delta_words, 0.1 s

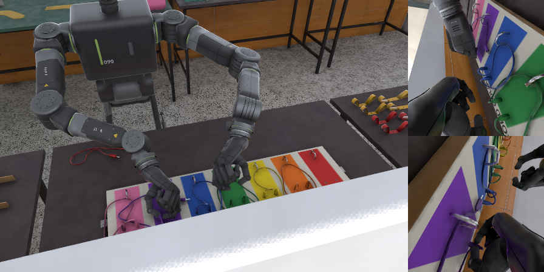R -125 712 494, -15 54 -83, 99 2 -17, 0, tips 17 35 107, 19 56 109, 7 45 63, -10 42 57, -22 41 52. L 78 662 555, 32 70 -63, 89 0 46, 14, tips 18 -27 107, 17 -67 108, 7 -43 74, -10 -40 66, -22 -39 60. Base. Camera 748, -1 65 76, 100 1 0

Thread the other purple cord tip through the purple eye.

R left 3 down 10 tipaway 1 open 1t503521486i505480485m500500500r500501500l500500500 L near 1 close 1t500499500i500500500m500500500r500500500l500500500 B500500500
